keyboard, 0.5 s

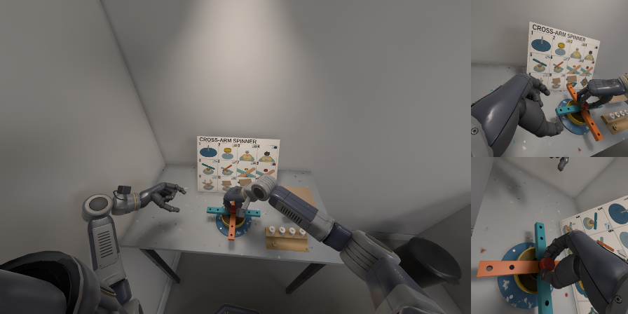R -9 615 370, 0 100 -1, -84 0 55, 22, tips 15 28 124, 24 64 126, 6 68 126, -10 41 58, -22 40 53. L -213 517 347, 81 59 -5, -7 0 -100, 41, tips 15 -8 125, 15 -85 126, 6 -43 74, -10 -41 66, -21 -39 60. Base. Camera 710, 0 65 76, 100 0 0

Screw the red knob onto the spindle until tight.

R> a1 w1 e50 x15 ring 0 1 -1 little 0 1 -1
